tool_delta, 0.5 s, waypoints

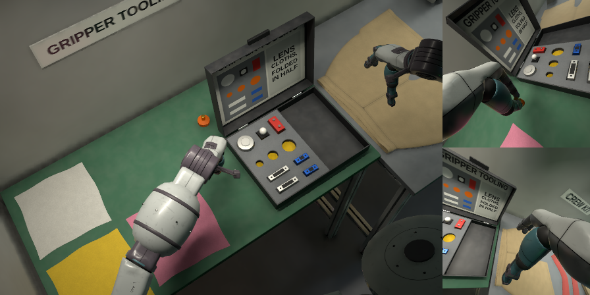R 416 1162 866, 0 100 0, -27 0 96, 119, tips 21 -14 152, 30 130 154, 6 130 155. L -69 1371 709, -1 100 -1, -14 -1 -99, 0, tips 22 -43 153, 24 -72 155, 8 -55 79. Base. Camera 1490, -4 87 49, 100 4 0

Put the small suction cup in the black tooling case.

R500500500 L613445505501501516499t501491498i502509496m500500500
